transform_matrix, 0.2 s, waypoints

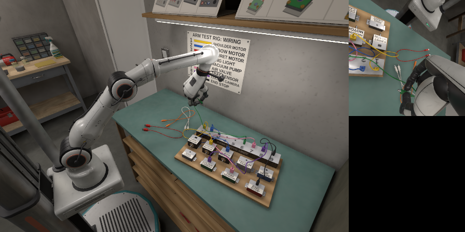R 735 -12 184, 48 17 -86, -87 25 -43, 0, tips 23 52 156, 27 78 158, 9 64 89, -15 61 80, -32 59 72. Base. Camera 191 -675 731, 38 70 -60, 85 -52 -7
matrix: -0.138 -0.867 0.478 0.735 -0.953 0.249 0.175 -0.012 -0.271 -0.432 -0.861 0.184; gripper: 0.000; thumb: 0.023 0.052 0.156; index: 0.027 0.078 0.158; middle: 0.009 0.064 0.089; ring: -0.015 0.061 0.080; little: -0.032 0.059 0.072
base: 0.000 0.000 0.000

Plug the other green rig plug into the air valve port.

matrix: -0.351 -0.661 0.663 0.743 -0.717 0.645 0.263 -0.084 -0.602 -0.384 -0.701 0.227; thumb: 0.029 0.076 0.141; index: 0.030 0.057 0.144; ring: -0.014 0.061 0.080; little: -0.031 0.059 0.073
